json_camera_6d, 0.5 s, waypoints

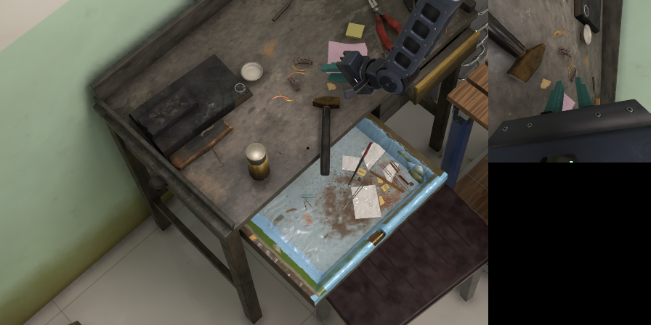R 219 -230 2081, -64 -9 77, -56 -63 -54, 23. Camera 1811, -10 -46 -88
{"arm": {"position": [0.219, -0.230, 2.081], "rotation": [-0.530, 0.774, -0.346, -0.562, -0.626, -0.541], "gripper": 0.023}}

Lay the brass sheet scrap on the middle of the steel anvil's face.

{"arm": {"position": [0.217, -0.224, 2.101], "rotation": [-0.531, 0.774, -0.346, -0.562, -0.627, -0.540], "gripper": 0.023}}
